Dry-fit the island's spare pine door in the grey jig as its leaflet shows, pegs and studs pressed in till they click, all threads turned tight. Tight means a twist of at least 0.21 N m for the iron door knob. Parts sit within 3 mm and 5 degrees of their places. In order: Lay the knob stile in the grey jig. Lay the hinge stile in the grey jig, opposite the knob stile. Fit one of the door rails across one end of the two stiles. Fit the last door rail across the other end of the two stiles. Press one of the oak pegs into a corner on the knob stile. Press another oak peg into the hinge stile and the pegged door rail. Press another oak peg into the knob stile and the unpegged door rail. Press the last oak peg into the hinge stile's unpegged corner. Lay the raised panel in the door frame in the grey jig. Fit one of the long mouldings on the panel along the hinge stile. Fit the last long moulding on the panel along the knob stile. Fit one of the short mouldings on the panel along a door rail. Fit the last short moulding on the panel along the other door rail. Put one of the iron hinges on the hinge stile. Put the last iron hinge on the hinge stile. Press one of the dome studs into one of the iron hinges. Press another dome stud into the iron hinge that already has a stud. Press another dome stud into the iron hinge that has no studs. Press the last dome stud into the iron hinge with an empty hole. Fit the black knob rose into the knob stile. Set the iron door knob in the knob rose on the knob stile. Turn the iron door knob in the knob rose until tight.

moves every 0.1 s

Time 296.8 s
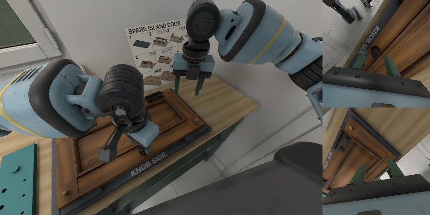C549 R523574331499600501599501490060e596538312 L484589290502600500419501558058e407542275 E483549

R518489468500493500500e523484488 L463464485500495500500
R515495474500494500500e518491490 L457467482499494501500
R508500485e509499495 L458472482499494501500
L461478484500495500500e466480470
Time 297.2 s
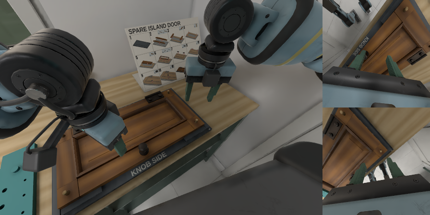C549 R529572320498600502600502497060e604534308 L467575283501600500414501552059e393535266 E483549

R500501500499500499500 L467487487500496500500e470480471
L475494490499497500500e478488476
L486498494
L495500498
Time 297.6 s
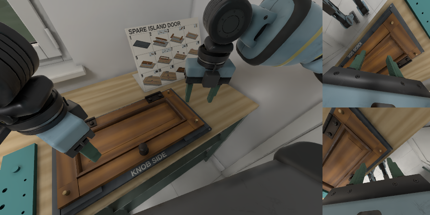C549 R529572320499600501600501497060e604535308 L457571279502600500412501548059e383530256 E483549

hold
hold
hold
hold
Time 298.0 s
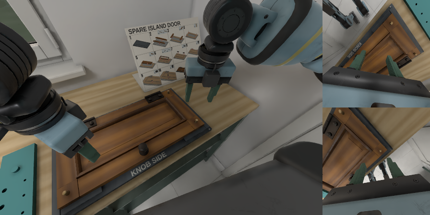C549 R529572320499600501600501497060e604534308 L456571279502600500412501548059e383530256 E483549

hold
hold
hold
hold
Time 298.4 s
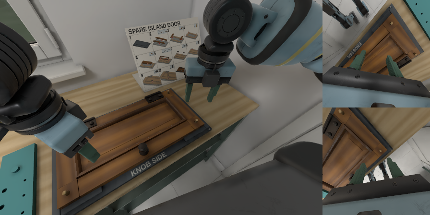C549 R529572320499600501600501497060e604534308 L456571279502600500412501548059e383530256 E483549

done
